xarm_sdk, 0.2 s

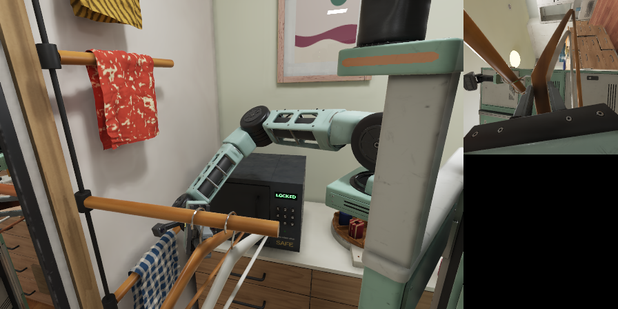R 423 209 73, -92 35 19, -11 26 -96, 29. Camera 66 432 388, 73 -61 -30, -65 -76 -4
arm.set_servo_cartesian([422.5, 209.3, 73.1, -78.6, -11.5, 67.1])
arm.set_gripper_position(220)

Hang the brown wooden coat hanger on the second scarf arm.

arm.set_servo_cartesian([422.5, 209.5, 72.7, -78.9, -11.3, 67.1])
arm.set_gripper_position(460)
